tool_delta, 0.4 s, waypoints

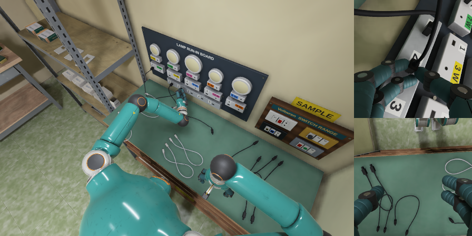R 94 741 164, 0 100 0, -79 0 61, 80, tips 0 -49 146, 12 47 146, -12 47 146. L -40 883 800, -4 0 100, -46 -89 -2, 1, tips 0 10 145, 12 -13 146, -12 -1 144. Base. Camera 1024, -6 83 55, 100 7 0

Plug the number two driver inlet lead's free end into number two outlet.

R499500500500500500501t500500500i500501500m500501500 L496500502500508502499t500489495i500512495m500506497 B500500500
